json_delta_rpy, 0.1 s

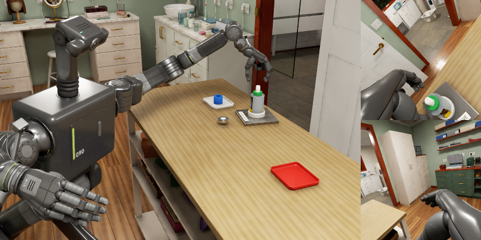R 391 -302 227, 50 65 -58, 87 -42 28, 96, tips 15 -12 123, 21 106 124, 4 106 125, -13 107 122, -28 104 102. L 400 711 183, 0 -1 -100, -88 -47 1, 55, tips 15 -12 124, 24 -82 125, 6 -82 125, -10 -40 66, -21 -39 60. Base. Camera 888 -785 699, -46 79 -41, 87 49 -2

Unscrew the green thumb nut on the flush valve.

{"left": {"position": {"x": 0.4, "y": 0.3, "z": -3.6}, "rotation": {"roll": 0.4, "pitch": 0.0, "yaw": -6.3}}}
